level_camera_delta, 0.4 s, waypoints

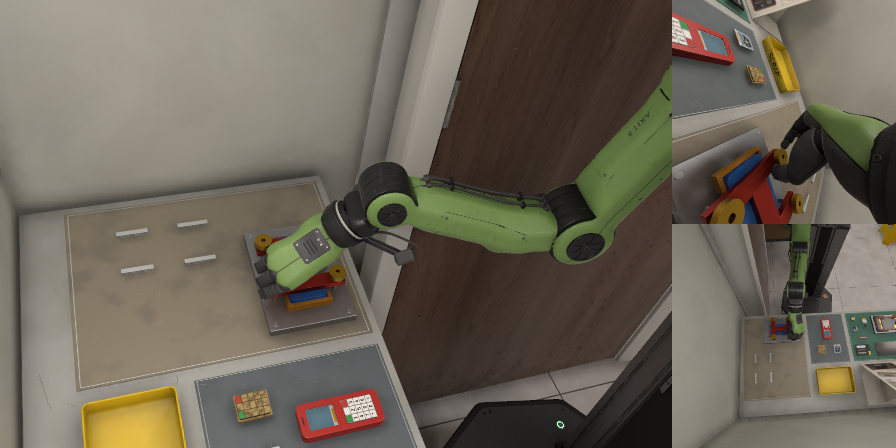R 7 826 615, -32 89 32, -74 -2 -67, 16, tips 15 26 124, 16 69 125, 6 43 74, -10 40 65. Base. Camera 1706, 8 74 66, 99 -11 0

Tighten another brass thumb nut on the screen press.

R499502501498501499493t500504500i499493500m499500501r500500501 B500500500
